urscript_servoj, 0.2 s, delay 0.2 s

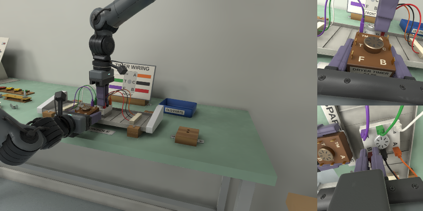R joints 71 7 -109 68 -64 -10 74, 479 -37 63, 0 0 -100, 98 -22 0, 11. L joints 11 6 -91 53 71 -3 -136, 422 -5 30, 97 -22 -7, -22 -97 0, 62. Torso joints 623. Base. Camera -301 -258 309, 95 1 -30, 3 -100 7
servoj([1.2476, 0.1292, -1.8956, 1.1896, -1.1168, -0.1702, 1.2992]) # right
rq_move(226) # right
servoj([0.1963, 0.0975, -1.5920, 0.9186, 1.2407, -0.0501, -2.3688]) # left
rq_move(87) # left
set_torso([0.623])
set_base([0.000, 0.000, 0.0000])

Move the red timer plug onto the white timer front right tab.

servoj([1.2488, 0.1296, -1.8939, 1.1886, -1.1188, -0.1700, 1.2977]) # right
rq_move(185) # right
servoj([0.1972, 0.1002, -1.5932, 0.9257, 1.2413, -0.0527, -2.3723]) # left
rq_move(114) # left
